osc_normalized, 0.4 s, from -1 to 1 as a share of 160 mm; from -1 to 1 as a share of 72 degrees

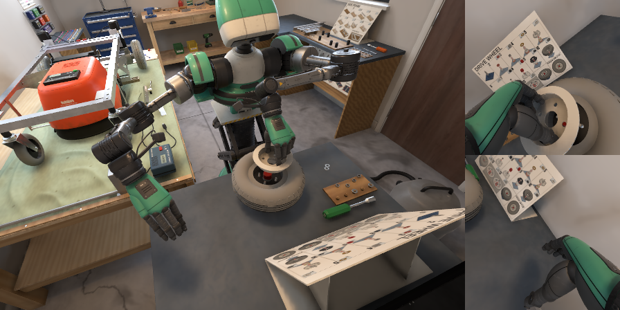R 584 -436 193, 0 0 -100, 89 46 0, 95, tips 15 -8 124, 21 102 126, 4 102 125, -12 103 122, -27 100 104. L 492 -81 184, 3 -2 -100, -100 -1 -3, 46, tips 16 -1 126, 16 -81 129, 7 -44 75, -10 -40 66, -22 -39 60. Base. Camera 939 -349 690, -70 20 -69, 34 94 -7

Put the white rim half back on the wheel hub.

[0.000, 0.000, 0.000, 0.000, 0.000, 0.000, -0.99, 0.000, 0.000, 0.000, 0.000, 0.000, 0.000, 0.000, 0.000, 0.000, 0.000, 0.000, 0.000, 0.000, 0.000, 0.000, 0.007, -0.077, -0.198, -0.001, -0.003, 0.003, -1.00, 0.007, 0.002, 0.000, 0.000, 0.000, 0.000, 0.000, 0.000, 0.000, 0.000, 0.000, 0.000, 0.000, 0.000, 0.000, 0.000, 0.000, 0.000]
